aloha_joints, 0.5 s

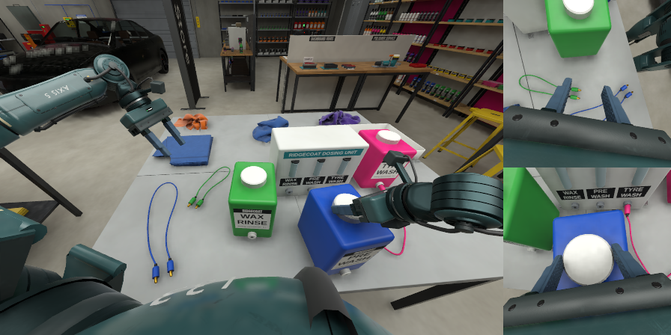R joints 110 56 -119 132 -117 48 50, 430 -134 230, 46 34 -82, 60 -80 0, 79. L joints 95 79 -85 93 -58 92 -75, 415 362 311, -3 -52 -85, -100 7 -1, 50. Torso joints 472. Base. Head 18 42. Camera 109 26 587, 71 23 -67, 31 -95 0
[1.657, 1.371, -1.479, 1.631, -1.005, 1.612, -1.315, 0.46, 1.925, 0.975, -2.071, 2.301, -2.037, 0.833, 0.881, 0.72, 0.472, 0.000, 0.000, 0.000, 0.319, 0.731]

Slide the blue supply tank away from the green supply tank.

[1.500, 1.202, -1.531, 1.441, -1.059, 1.656, -1.771, 0.39, 1.951, 1.086, -2.083, 2.276, -1.945, 0.811, 0.722, 0.63, 0.472, 0.000, 0.000, 0.000, 0.319, 0.731]
